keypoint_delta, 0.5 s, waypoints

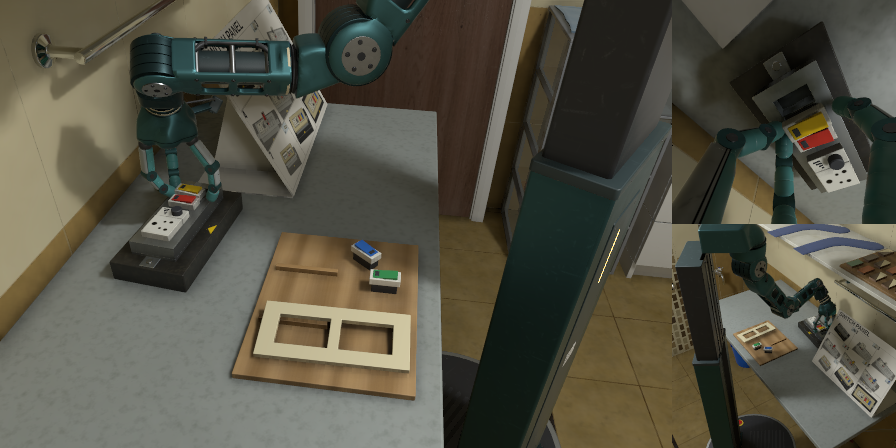R -254 494 777, -3 100 1, 27 2 -96, 37, tips 0 -8 152, 54 31 153, -7 4 152. Base. Camera 572, 1 59 81, 100 -2 0

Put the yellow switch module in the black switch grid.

R500500501501501494500500502t500501500i500500500m501499499 B500500500
